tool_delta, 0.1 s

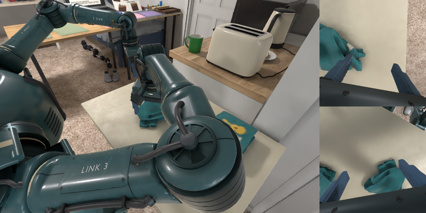R -12 388 398, 1 100 5, -98 0 20, 105. L -114 384 686, 2 100 1, -33 0 95, 82. Base. Camera 553, 2 67 74, 100 -3 0

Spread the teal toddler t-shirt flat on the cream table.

R494504511499496498500 L487496509501498484493 B500500500
